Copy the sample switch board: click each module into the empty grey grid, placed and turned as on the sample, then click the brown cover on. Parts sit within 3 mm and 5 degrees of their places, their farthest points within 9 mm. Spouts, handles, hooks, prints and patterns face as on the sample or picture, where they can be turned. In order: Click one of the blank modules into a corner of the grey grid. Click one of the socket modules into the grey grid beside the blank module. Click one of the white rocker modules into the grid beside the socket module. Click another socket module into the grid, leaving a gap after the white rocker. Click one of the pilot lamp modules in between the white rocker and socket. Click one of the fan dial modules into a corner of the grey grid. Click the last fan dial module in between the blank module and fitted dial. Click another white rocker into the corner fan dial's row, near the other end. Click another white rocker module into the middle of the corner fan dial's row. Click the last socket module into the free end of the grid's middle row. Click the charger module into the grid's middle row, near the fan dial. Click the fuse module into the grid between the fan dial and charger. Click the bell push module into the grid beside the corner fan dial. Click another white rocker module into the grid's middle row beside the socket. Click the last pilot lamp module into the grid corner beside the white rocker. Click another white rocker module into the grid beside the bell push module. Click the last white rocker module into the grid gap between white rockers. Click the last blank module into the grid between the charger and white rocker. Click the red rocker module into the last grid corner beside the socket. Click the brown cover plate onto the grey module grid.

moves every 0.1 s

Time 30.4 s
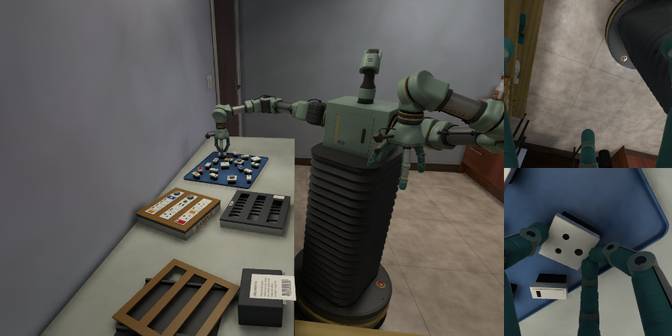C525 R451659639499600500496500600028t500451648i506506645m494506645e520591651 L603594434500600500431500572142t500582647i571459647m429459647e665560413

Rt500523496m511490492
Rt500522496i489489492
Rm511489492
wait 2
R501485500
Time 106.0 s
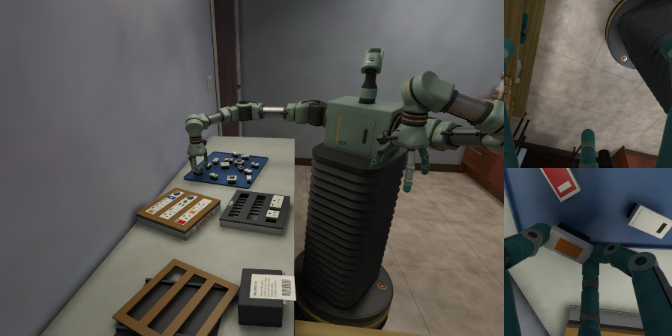C525 R430651562500600500571500429029t500452648i506507645m494507645e488589602 L604594430500600500431500572142t500582647i571459647m429459647e667560410

R529461475501496500500
R540475464501494500500
R549488456500492501500
R553495451500491501500
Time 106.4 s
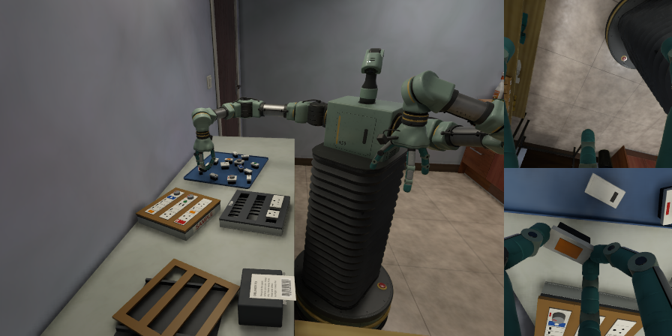C525 R442643551499600501575501434029t500452648i506507645m494507645e489585604 L604594430500600500431500572142t500582647i571459647m429459647e667560410

R555498450500491500500
R556500449500491500500
R556500450500491500500
R555500450500491500500
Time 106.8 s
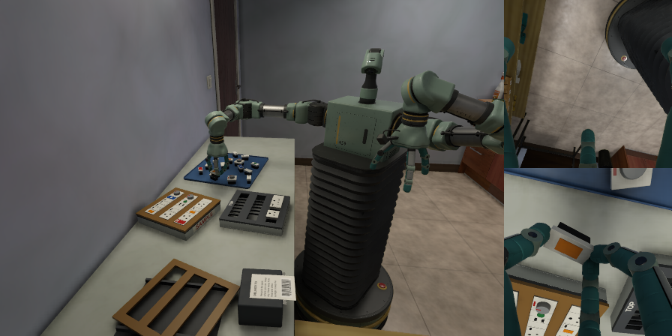C525 R459643535498600501581502442029t500452648i506507645m494507645e488586601 L604594430500600500431500572142t500582647i571459647m429459647e667560410

R555500450500491500500
R555500450500491500500
R555500450500491500500e491502460
R555500450500491500500e491499454
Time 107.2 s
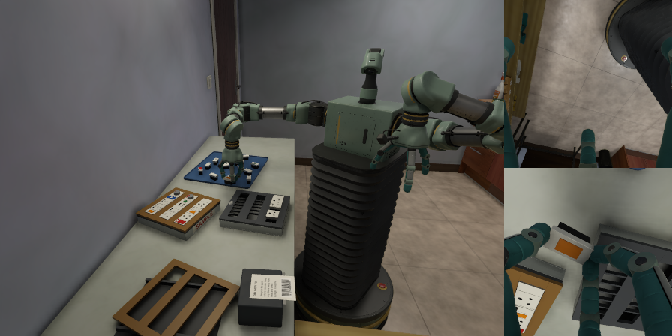C525 R477644520497600501587503450029t500452648i506507645m494507645e485587591 L604594430500600500431500572142t500582647i571459647m429459647e667560410

R555500450500491500500e493500449
R555500450500491500500
R554500450500491500500
R554499451500491500500
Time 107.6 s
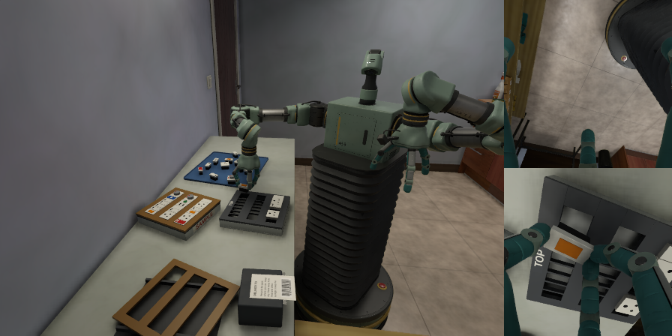C525 R494644504497600501591503459029t500452648i506507645m494507645e483587575 L604594430500600500431500572142t500582647i571459647m429459647e667560410

R554500451500491500500
R555500451500492500500
R555500451500492500500
R553500452500492501500
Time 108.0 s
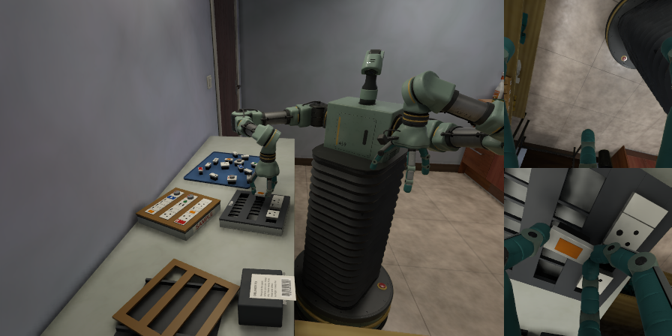C525 R512645488496600501595504468029t500452648i506507645m494507645e486588555 L604594430500600500431500572142t500582647i571459647m429459647e667560410

R545500459500493501500
R535500469500494500500
R521499482500496500500
R510499492
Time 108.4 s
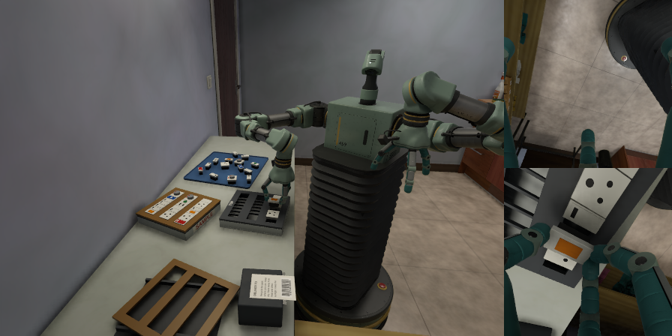C525 R523645478496600502596505474029t500452648i506507645m494507645e490588539 L605594430500600500431500572142t500582647i571459647m429459647e667560410

hold
hold
hold
hold
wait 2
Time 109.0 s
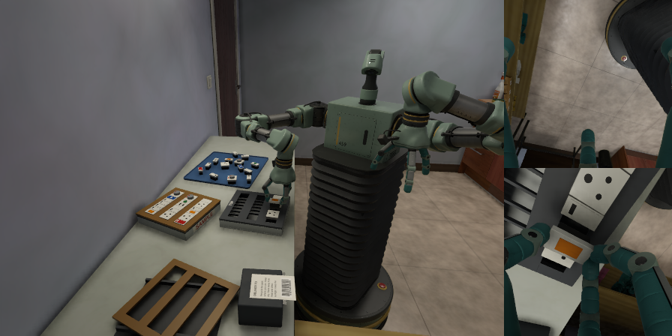C525 R523645478496600502597505474029t500452648i506507645m494507645e491588538 L605594430500600500431500572142t500582647i571459647m429459647e667560410

R500499503
R499499503
hold
hold
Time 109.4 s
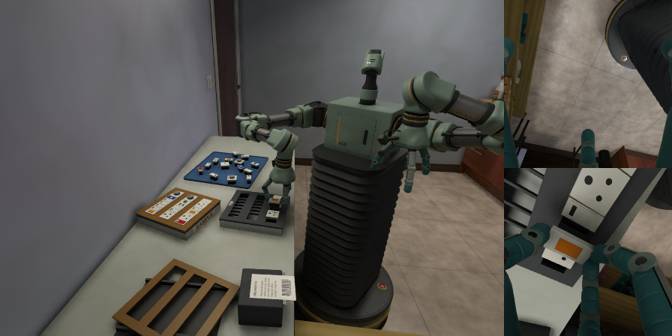C525 R523645478496600502597505474029t500452648i506507645m494507645e491588538 L605594430500600500431500572142t500582647i571459647m429459647e667560410

hold
R500505501
R499511500501500499500
R499516501
R500516501
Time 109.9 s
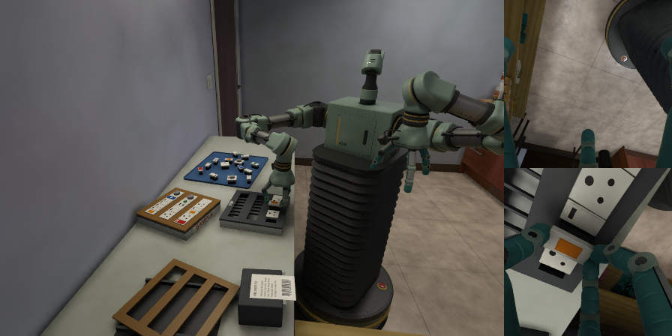C525 R522648478497600503597504475029t500452648i506507645m494507645e491590538 L605594430500600500431500572142t500582647i571459647m429459647e667560410

R500514502
R500513502
R500513502
R500512501
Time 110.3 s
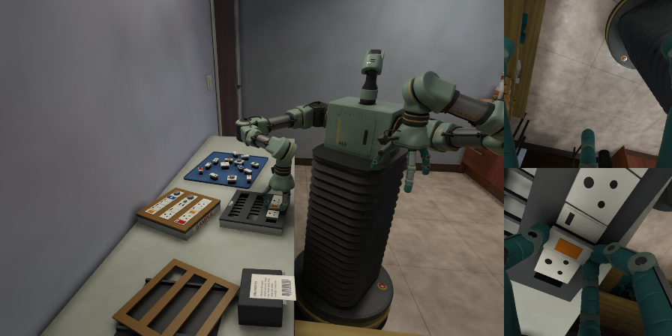C525 R522652478496600502597504474029t500452648i506507645m494507645e491593538 L605594430500600500431500572142t500582647i571459647m429459647e667560410

R500510502
hold
R500501502
R500499502
R500498502
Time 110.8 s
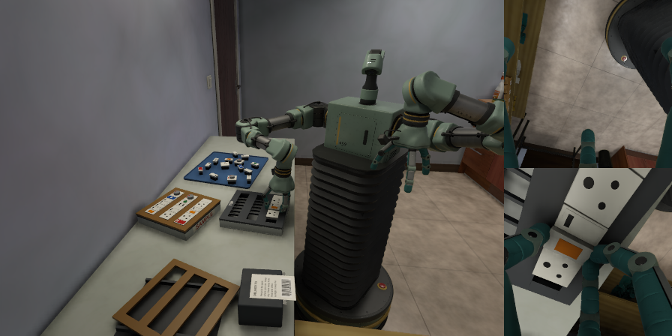C525 R522654478496600503597504475029t500452648i506507645m494507645e491594538 L605594430500600500431500572142t500582647i571459647m429459647e667560410

hold
hold
Rt500497500i504502499m497501499
Rt500477498i506504500m494504500
Ri506503500m494503500
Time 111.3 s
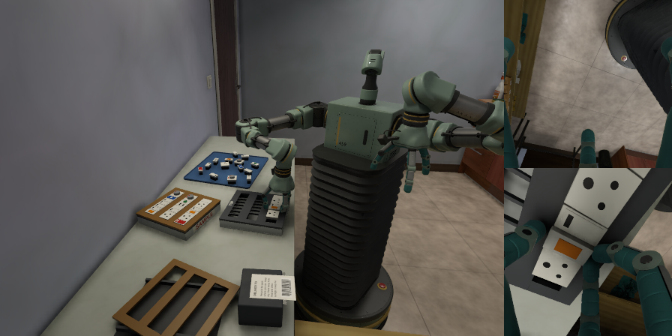C525 R522654478497600503597504474042t500439647i509509644m491509644e491594538 L605594430500600500431500572142t500582647i571459647m429459647e667560410

Rt500479497i507503500m493503500
R500499501t500500499i502500501m497500501
Rt500510501i500498502m500498502
Rt500512501i498497502m502497502
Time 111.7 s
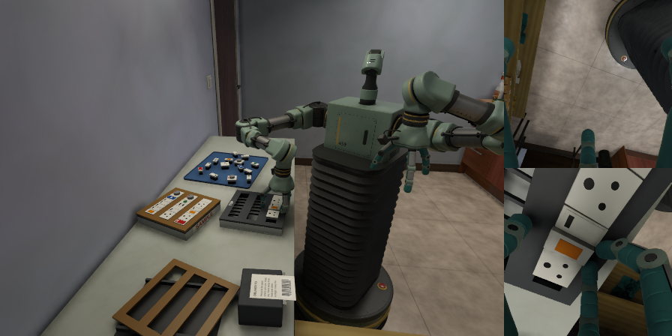C525 R522654478497600503597504474049t500436646i513510646m487510646e491594538 L605594430500600500431500572142t500582647i571459647m429459647e667560410

Rt500508501m502497501
Ri498495500m502497500
Ri498494500m503495499
Ri497493500m503494499
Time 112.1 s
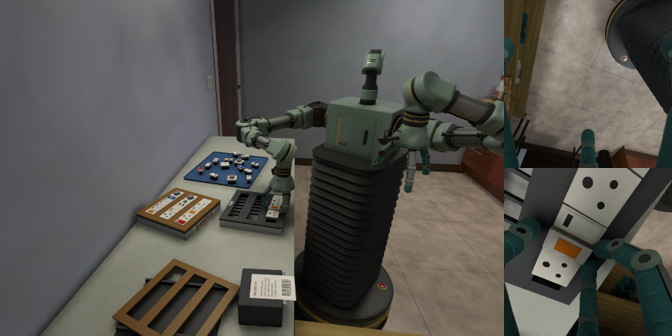C525 R523653478497600503597504475042t500441647i512508647m488507647e491594538 L605594430500600500431500572142t500582647i571459647m429459647e667560410

Ri497493499
Ri497493497m503495498
Ri499495497m503496497
R498497502i502497498m502498497
R499493501i503499499m501500498
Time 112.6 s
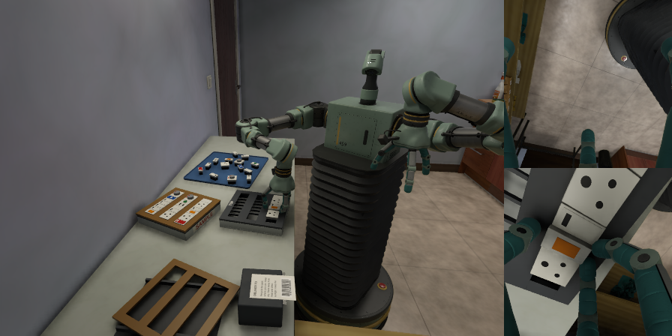C525 R523653478497600503597504475041t500441647i512507647m490506646e491594538 L605594430500600500431500572142t500582647i571459647m429459647e667560410

R500488501i503500498m500501498
R499485502i501500498m498501499
R496486503499500499500i499501499m497501501
R490490504498500497500i498501501m498501502
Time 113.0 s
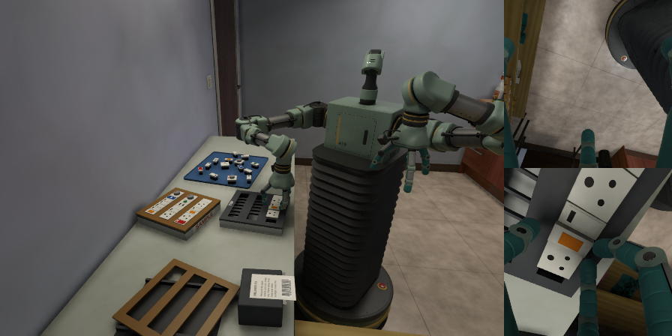C525 R522650478497600502597503474043t500441647i513507645m488507645e491591538 L604594430500600500431500572142t500582647i571459647m429459647e667560410

R488495505497500497500t500501500m500500502
hold
hold
hold
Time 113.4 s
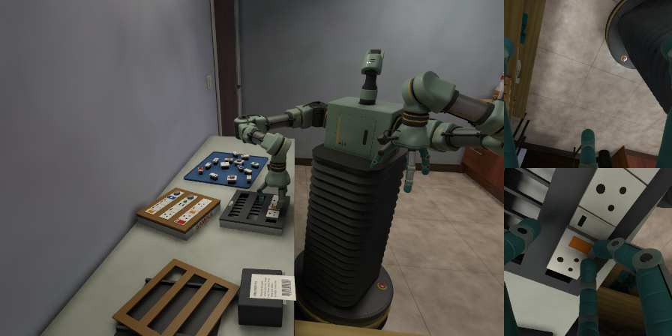C525 R519649479500600500597500474041t500442647i512507646m488507647e489592542 L604594430500600500431500572142t500582647i571459647m429459647e667560410

hold
Rt500513500i495497501m505497500
Rt500519501
Rt500518500
Rt500516500
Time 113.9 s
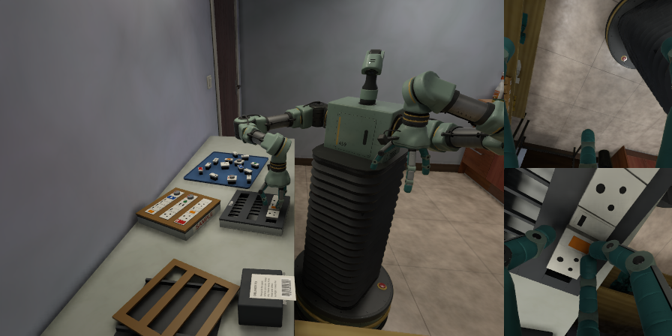C525 R519649479499600500597501474024t500459648i508505647m492505647e489592542 L605594430500600500431500572142t500582647i571459647m429459647e667560410

Rt500516499
Rt500513499
hold
hold
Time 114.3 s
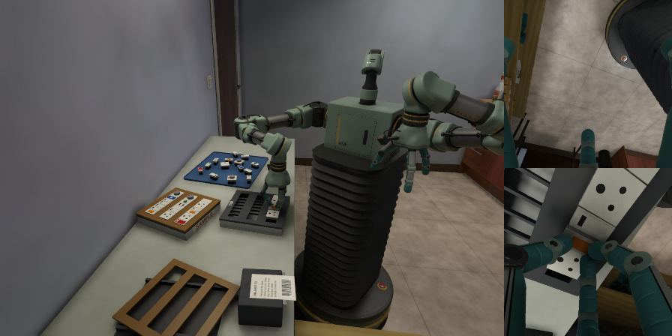C525 R519649479499600500597501474013t500475647i508505647m493505647e489592542 L605594430500600500431500572142t500582647i571459647m429459647e667560410

hold
R500502501
R500506501500499499500
R500510501
R500513502
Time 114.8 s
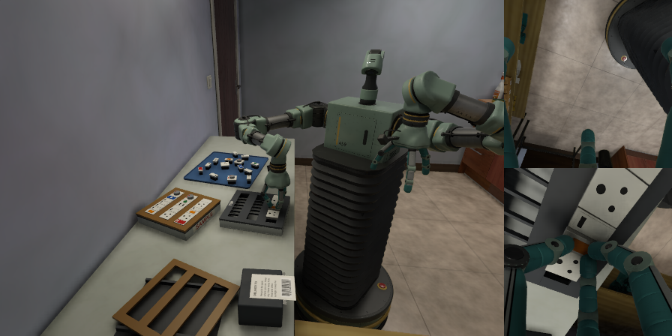C525 R519650479500600500597500475012t500476646i507504647m493504647e489593542 L605594430500600500431500572142t500582647i571459647m429459647e667560410

R500518502
R500523502i499500499
R500523502m501500500
Rt500502501
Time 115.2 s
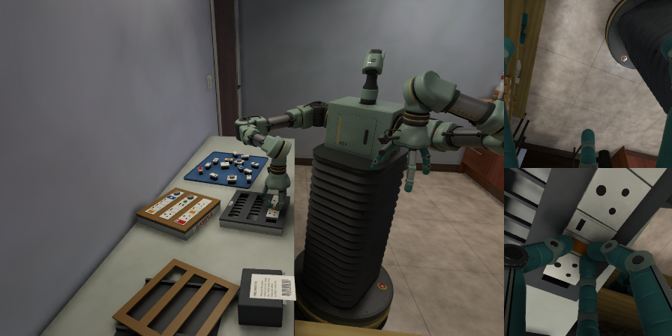C525 R520652479499600499597500475011t500475646i507504646m493504646e489594542 L605594430500600500431500572142t500582647i571459647m429459647e667560410

Rm501500501
Rt500503502m501500502
hold
hold
R501506503t500498500m499499501
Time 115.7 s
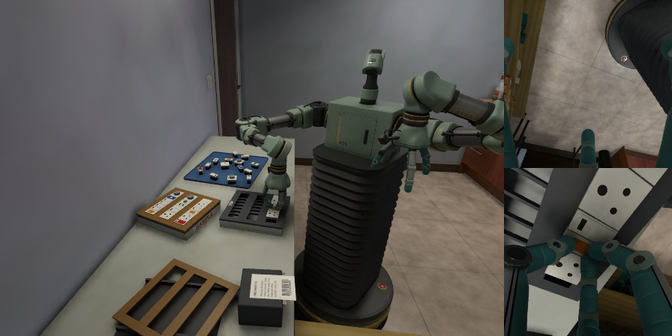C525 R519652479498600499597501474011t500477647i508504646m494505647e490594542 L605594430500600500431500572142t500582647i571459647m429459647e666560410

R500493505t500497499m498499500
R495479513501498498500t500496499m497498500
R489467525500498499500m497499500
R481467540499496500500t500500501m499500500
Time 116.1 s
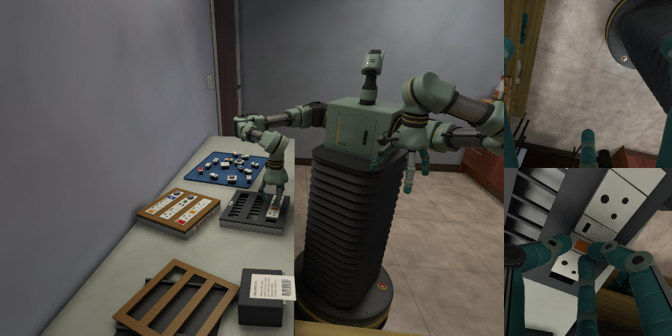C525 R517646482500600500597500476014t500473646i507504646m491503646e488591545 L604594429500600501431500572142t500582647i571459647m429459647e667560410

R476478554500495500500t500502501m501501500
R470489561500494500500m502501500
R468496564500494499500
R466498564500494500500
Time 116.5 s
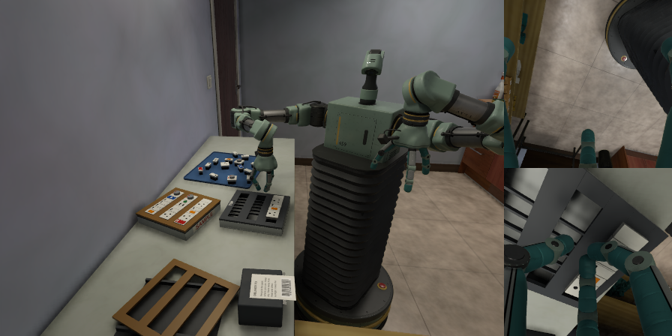C525 R507642501500600500598500482012t500475647i507504646m492504647e484587564 L605594430500600500431500572142t500582647i571459647m429459647e667560410

R467499565500494500500
R468499565501493500500
R468499565501493500500
R468499564500493500500
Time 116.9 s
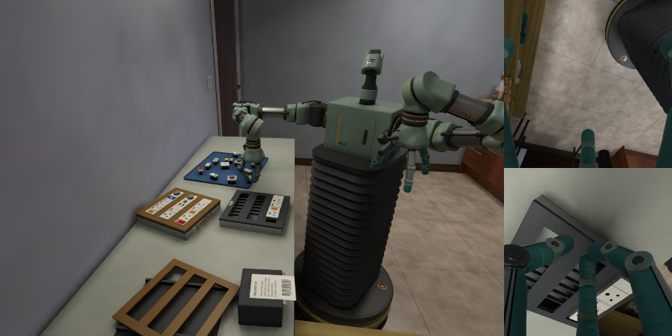C525 R496642521500600500599500490012t500475647i507504646m492504647e484585588 L604594430500600500431500572142t500582647i571459647m429459647e667560410

R467499564500494500500
R467499564500494500500
R468500564501494500500
R469505563501494500500
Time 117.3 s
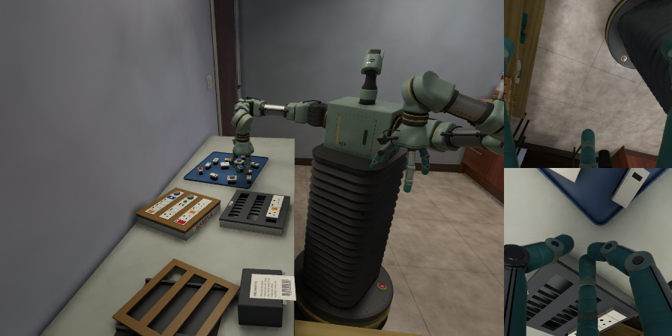C525 R485643541501600500600499496012t500475647i507504646m492504647e490585609 L604594430500600500431500572142t500582647i571459647m429459647e667560410

R471512559501494500500
R478519545500495501500
R486523529
R494518514
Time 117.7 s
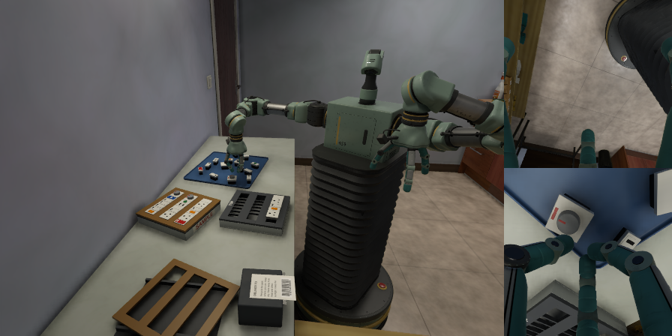C525 R478649555500600500600500502012t500475647i507504646m492504647e497586622 L604594430500600500431500572142t500582647i571459647m429459647e667560410

R498510506
hold
hold
R501498500500500500500
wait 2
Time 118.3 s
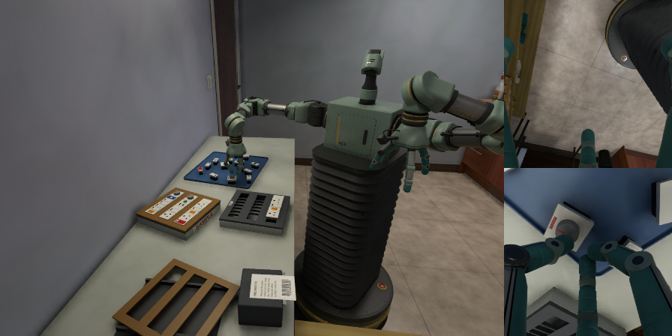C525 R477651556500600500600500502012t500475647i507504646m492504647e498587623 L604594430500600500431500572142t500582647i571459647m429459647e667560410

Rt500486500i503502501m498502500
Rt500481502
Rt500481502
Rt500481500
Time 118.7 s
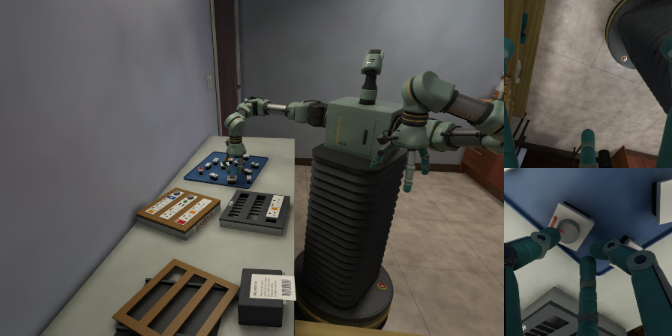C525 R477650555500600500600500502027t500458649i509506647m491505647e498587623 L604594430500600500431500572142t500582647i571459647m429459647e667560410

Rt500484498
Rt500487498
hold
hold
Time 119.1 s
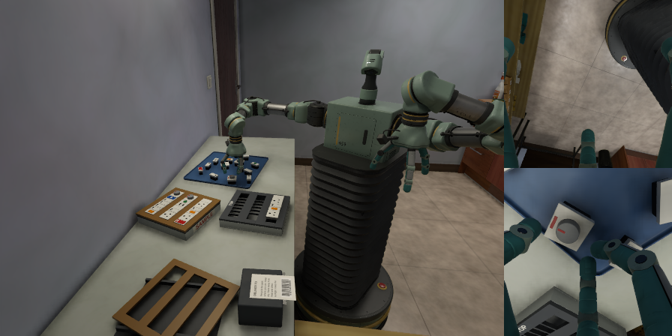C525 R477650555500600500600500502039t500441647i510506647m490506647e498587623 L604594430500600500431500572142t500582647i571459647m429459647e667560410

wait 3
R502499500
R502499499
hold
hold
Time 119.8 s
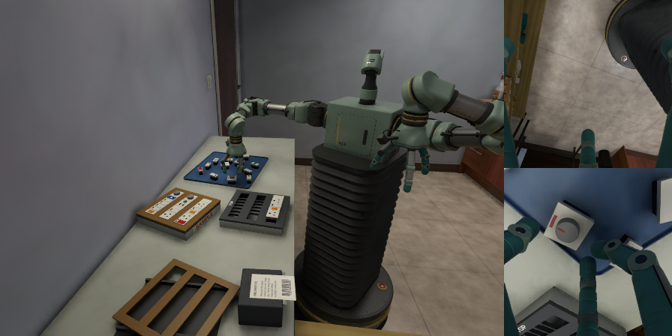C525 R478651555500600500600500502039t500440647i510506647m490506647e497587623 L604594430500600500431500572142t500582647i571459647m429459647e667560410

hold
hold
R501508501500501500500
R501518501500502501500
R501524501
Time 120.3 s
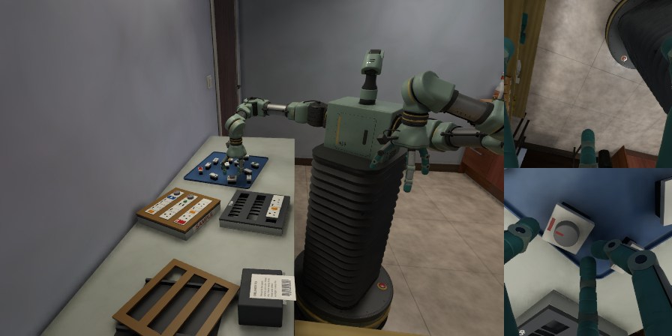C525 R478654555500600500600500501039t500440647i510506647m490506647e497588623 L604594430500600500431500572142t500582647i571459647m429459647e667560410

R501523501
R501515501e497500495
R501507501500500500500e499499498
Re498498497
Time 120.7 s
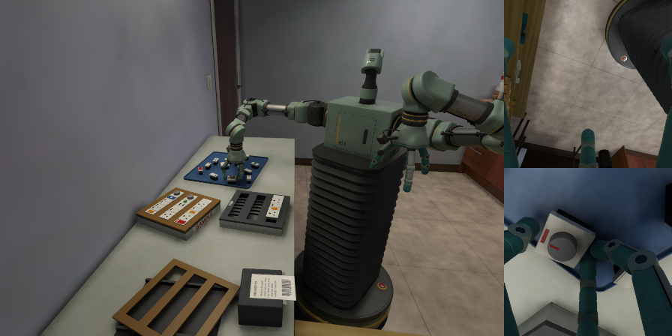C525 R477659555500600500600500500039t500440647i510506647m490506647e497588622 L604594430500600500431500572142t500582647i571459647m429459647e667560410

hold
R501499500
hold
hold
Rt500522500i489494493m511494493
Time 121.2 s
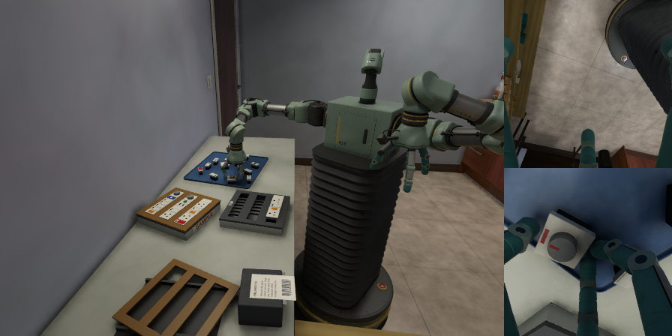C525 R477659555500600500600500500038t500441647i510506647m490506647e497588622 L604594430500600500431500572142t500582647i571459647m429459647e667560410

hold
Rt500521499i490494493m510494493
Rt500525496i488491491m512491491
Ri489490491m511490491
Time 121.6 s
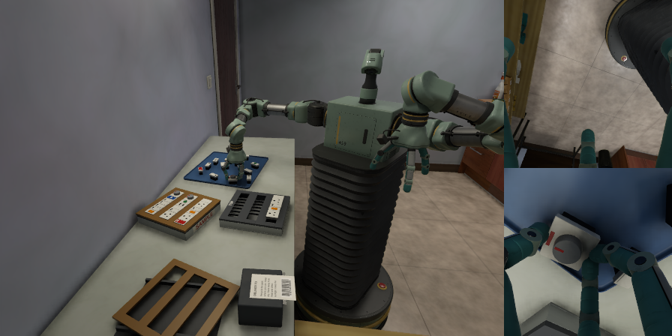C525 R477659555500600500600500500029t500451648i506507645m494507645e497588622 L604594430500600500431500572142t500582647i571459647m429459647e667560410

hold
hold
Rm509490493
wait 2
R501486500
R501474499
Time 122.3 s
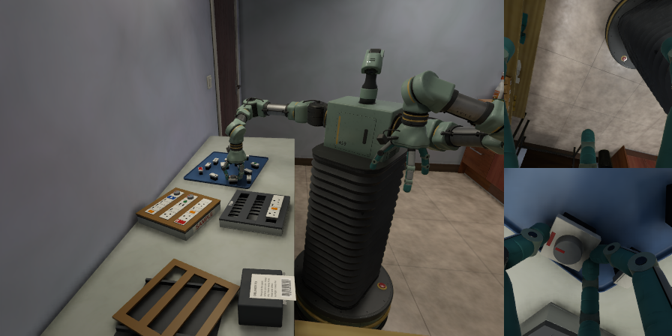C525 R477659555500600500600500500029t500452648i506507645m494507645e497588622 L604594430500600500431500572142t500582647i571459647m429459647e667560410

R502459494500501500500
R505454487500502500500
R509461471500504500500
R514474455501507500500
